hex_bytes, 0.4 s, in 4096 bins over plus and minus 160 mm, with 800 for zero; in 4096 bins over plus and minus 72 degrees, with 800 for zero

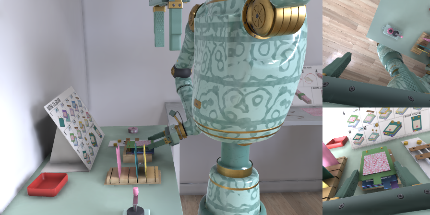R -49 474 1246, -93 36 -3, -3 0 100, 79. L 10 29 638, 0 100 0, -24 0 97, 110. Base. Camera 1321, 0 25 97, 100 1 0

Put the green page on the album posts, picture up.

7C57FF81580080080052F800800800800800800000800800800
